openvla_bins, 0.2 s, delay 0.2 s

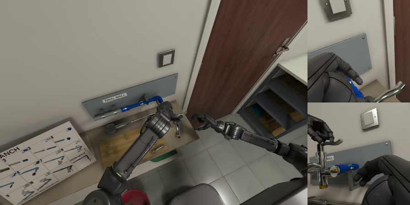R 222 117 763, -91 31 27, -33 -95 -3, 42, tips 13 12 104, 20 66 105, 5 67 105, -8 34 56, -18 33 50. L 90 44 668, 49 30 82, 21 87 -44, 14, tips 16 -21 104, 13 -59 105, 5 -36 62, -8 -33 55, -18 -33 50. Base. Camera 826, -2 -59 -81

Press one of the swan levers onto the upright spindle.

128 128 127 128 128 128 134 128 128 128 128 128 128 128 128 128 128 128 128 128 128 128 128 130 130 128 128 128 51 127 128 128 128 128 128 128 128 128 128 128 128 128 128 128 128 128 128
